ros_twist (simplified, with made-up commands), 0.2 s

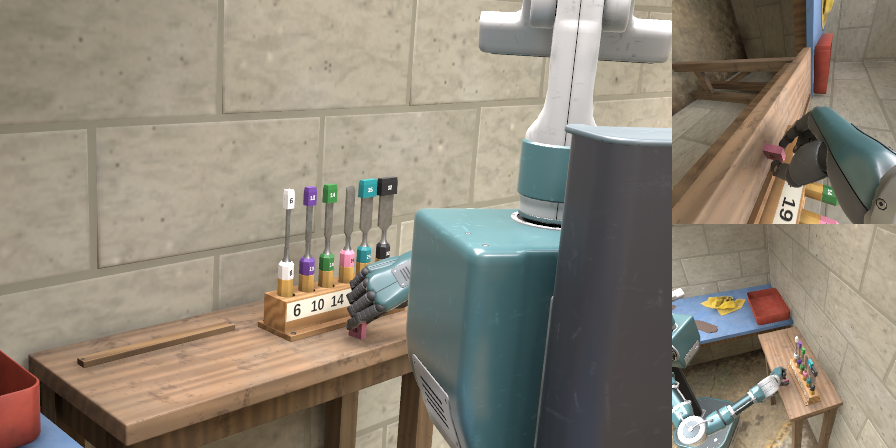R 595 29 28, 58 41 -71, -58 81 0, 10, tips 15 30 125, 16 65 126, 6 43 74, -10 40 66, -21 39 59. Base. Camera -673 382 502, 94 -23 -24, -22 -97 5

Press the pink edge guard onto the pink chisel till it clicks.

twist: {linear: {x: -0.001, y: -0.002, z: -0.016}, angular: {x: 0.00, y: 0.00, z: 0.00}}
gripper: {position: 0.003}
thumb: {thumb_x: 0.000, thumb_y: 0.016, thumb_z: 0.000}
index: {index_x: 0.000, index_y: -0.020, index_z: 0.000}
middle: {middle_x: 0.000, middle_y: 0.000, middle_z: 0.000}
ring: {ring_x: 0.000, ring_y: 0.000, ring_z: 0.000}
little: {little_x: 0.000, little_y: 0.000, little_z: 0.000}
cmd_vel: {linear: {x: 0.000, y: 0.000}, angular: {z: 0.00}}
